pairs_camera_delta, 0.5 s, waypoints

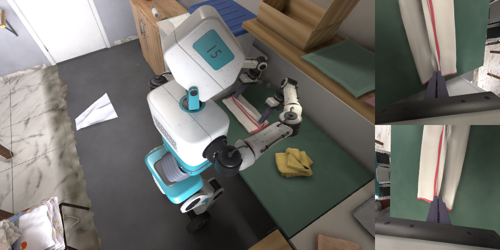R 433 -23 1203, -30 69 65, 83 -15 54, 2. L 315 -190 1330, -37 59 72, -83 15 -54, 2. Base. Camera 1452, -4 -58 -81

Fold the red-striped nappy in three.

R: position x=+2 y=+3 z=+5 rotation rx=-0.1 ry=+0.1 rz=-0.1 grip=-2 | L: position x=+2 y=+2 z=+5 rotation rx=-0.1 ry=-0.1 rz=+0.1 grip=-2
